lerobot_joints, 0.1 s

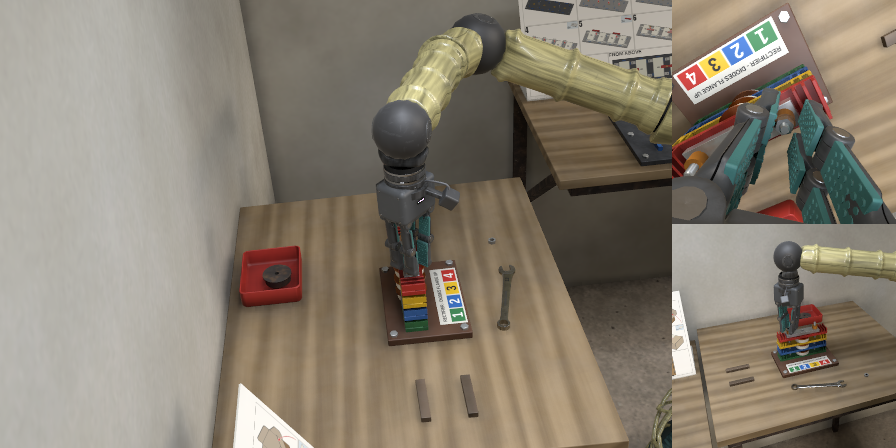R joints 113 34 85 93 -71 -96 -64, 760 -92 140, 0 1 -100, 84 54 1, 19. Torso joints 432. Camera 1057 947 951, -14 -82 -56, -96 24 -11
{"j1.pos": 112.9, "j2.pos": 34.2, "j3.pos": 84.9, "j4.pos": 93.2, "j5.pos": -70.7, "j6.pos": -96.3, "j7.pos": -63.7, "grip.pos": 17, "t1.pos": 432.5}

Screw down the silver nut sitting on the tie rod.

{"j1.pos": 112.9, "j2.pos": 34.1, "j3.pos": 84.9, "j4.pos": 93.0, "j5.pos": -70.6, "j6.pos": -96.3, "j7.pos": -63.8, "grip.pos": 0, "t1.pos": 432.5}
